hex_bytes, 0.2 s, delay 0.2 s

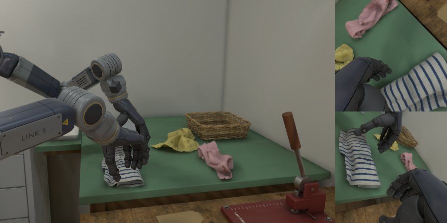R -100 297 706, 10 98 19, 43 -21 88, 39, tips 14 20 124, 21 74 126, 4 74 126, -12 75 122, -27 77 109. L -122 302 902, -28 96 -7, -93 -29 -24, 92, tips 15 7 124, 21 -100 125, 4 -100 125, -12 -101 122, -28 -100 105. Base. Camera 385, 0 21 98, 100 -2 0

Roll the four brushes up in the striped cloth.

80080080080080080095B8008008008008008008008008008008008008008008008027D68908008008000A9800800800800800800800800800800800800800800800800800800
